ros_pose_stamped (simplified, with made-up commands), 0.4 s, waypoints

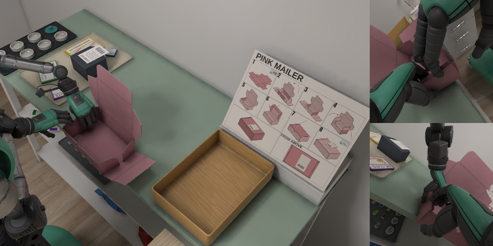R 364 122 877, 38 -3 -93, 92 -5 38, 60, tips 15 9 124, 21 84 125, 5 85 125, -12 85 122, -28 87 109. L 452 109 827, 0 0 -100, 8 100 0, 5, tips 16 -38 123, 21 -58 125, 4 -58 124, -12 -59 121, -28 -57 109. Base. Camera -13 -837 1947, 49 44 -75, 67 -74 0
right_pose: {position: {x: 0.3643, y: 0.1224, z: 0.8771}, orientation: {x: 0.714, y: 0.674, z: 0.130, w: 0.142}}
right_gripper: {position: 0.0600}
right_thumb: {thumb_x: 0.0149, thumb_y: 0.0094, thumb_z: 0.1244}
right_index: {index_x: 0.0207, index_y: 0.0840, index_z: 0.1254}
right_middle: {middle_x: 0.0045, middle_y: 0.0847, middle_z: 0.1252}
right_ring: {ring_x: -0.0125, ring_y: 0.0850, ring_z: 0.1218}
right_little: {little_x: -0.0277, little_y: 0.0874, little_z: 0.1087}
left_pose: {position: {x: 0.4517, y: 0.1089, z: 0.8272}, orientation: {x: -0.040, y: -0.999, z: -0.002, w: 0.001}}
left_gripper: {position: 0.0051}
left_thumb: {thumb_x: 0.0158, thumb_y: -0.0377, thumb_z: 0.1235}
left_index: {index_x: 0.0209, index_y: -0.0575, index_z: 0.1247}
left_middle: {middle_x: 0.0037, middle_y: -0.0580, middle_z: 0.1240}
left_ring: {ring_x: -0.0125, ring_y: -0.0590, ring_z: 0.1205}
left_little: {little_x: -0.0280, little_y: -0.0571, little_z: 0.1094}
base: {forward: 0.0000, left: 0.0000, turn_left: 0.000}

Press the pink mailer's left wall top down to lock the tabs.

right_pose: {position: {x: 0.3667, y: 0.1177, z: 0.8606}, orientation: {x: 0.714, y: 0.674, z: 0.127, w: 0.141}}
right_gripper: {position: 0.0604}
right_thumb: {thumb_x: 0.0148, thumb_y: 0.0095, thumb_z: 0.1244}
right_index: {index_x: 0.0207, index_y: 0.0842, index_z: 0.1254}
right_middle: {middle_x: 0.0043, middle_y: 0.0845, middle_z: 0.1255}
right_ring: {ring_x: -0.0125, ring_y: 0.0852, ring_z: 0.1218}
left_pose: {position: {x: 0.4504, y: 0.1095, z: 0.8238}, orientation: {x: -0.040, y: -0.999, z: -0.002, w: 0.003}}
left_gripper: {position: 0.0000}
left_thumb: {thumb_x: 0.0156, thumb_y: -0.0415, thumb_z: 0.1223}
left_index: {index_x: 0.0209, index_y: -0.0536, index_z: 0.1236}
left_middle: {middle_x: 0.0036, middle_y: -0.0573, middle_z: 0.1239}
left_ring: {ring_x: -0.0125, ring_y: -0.0600, ring_z: 0.1214}
left_little: {little_x: -0.0275, little_y: -0.0574, little_z: 0.1089}
base: {forward: -0.0001, left: 0.0000, turn_left: 0.000}
